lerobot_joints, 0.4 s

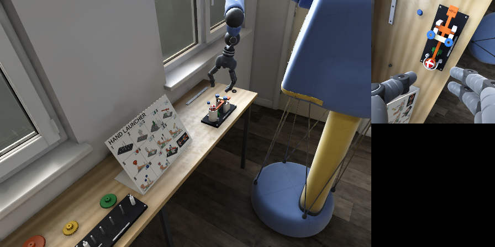R joints 107 1 -104 127 -65 -7 17, 476 203 994, 15 17 -97, -94 -29 -19, 60, tips 0 -42 176, 15 41 178, -15 40 178. Torso joints 735. Base. Camera -112 1274 1701, 49 -61 -62, -81 -58 -8
{"j1.pos": 107.3, "j2.pos": 0.6, "j3.pos": -104.5, "j4.pos": 126.6, "j5.pos": -65.5, "j6.pos": -7.1, "j7.pos": 16.8, "grip.pos": 39, "thumb_x.pos": 0.0, "thumb_y.pos": -42.1, "thumb_z.pos": 176.5, "index_x.pos": 15.2, "index_y.pos": 40.5, "index_z.pos": 177.8, "middle_x.pos": -15.2, "middle_y.pos": 39.9, "middle_z.pos": 178.2, "t1.pos": 734.9, "forward.pos": 0.0, "left.pos": 0.0, "turn_left.pos": 0.0}

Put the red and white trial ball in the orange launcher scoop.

{"done": true}
